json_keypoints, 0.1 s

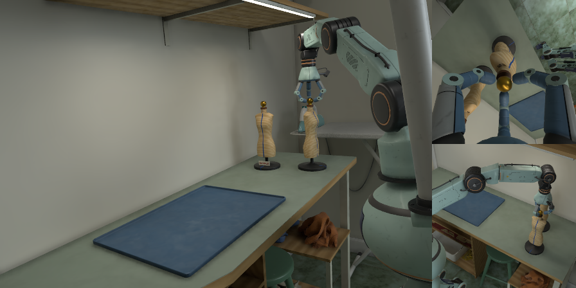R 390 -520 292, 0 0 -100, -40 92 1, 32, tips 0 -24 132, 21 12 132, -21 12 133. Base. Camera -126 884 419, 58 -79 -19, -81 -58 -9
{"arm": {"points": [391.0, -520.2, 412.0, 400.9, -543.7, 291.8, 380.1, -495.7, 292.2], "thumb": [0.0, -24.3, 132.5], "index": [21.2, 12.0, 132.5], "middle": [-20.6, 12.2, 132.6]}, "base": [0.0, 0.0, 0.000]}

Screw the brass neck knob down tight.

{"arm": {"points": [391.1, -520.1, 411.7, 401.1, -543.5, 291.6, 379.9, -495.8, 291.9], "thumb": [0.0, -23.5, 131.6], "index": [20.7, 12.4, 132.8], "middle": [-20.8, 12.4, 132.8]}}
